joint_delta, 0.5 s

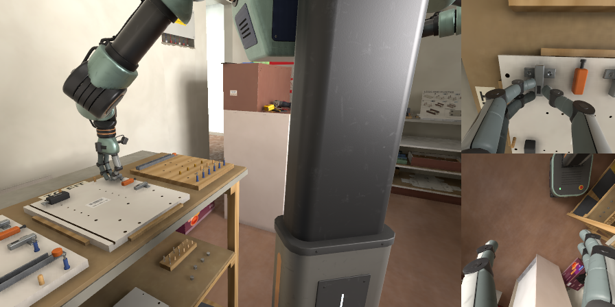R joints -16 87 130 78 -80 -50, 351 -380 280, 0 0 -100, 0 100 0, 126, tips 0 -75 146, 12 74 147, -12 74 147. L joints 1 44 74 43 -77 40, 409 551 55, 3 4 -100, -63 -77 -5, 8, tips 0 14 144, 12 -12 146, -12 -11 146. Torso joints 900. Base. Camera -498 266 393, 94 -16 -29, -17 -99 0

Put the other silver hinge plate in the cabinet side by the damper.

L501495494496504497492t500486493i500512495m500512495 B500500500
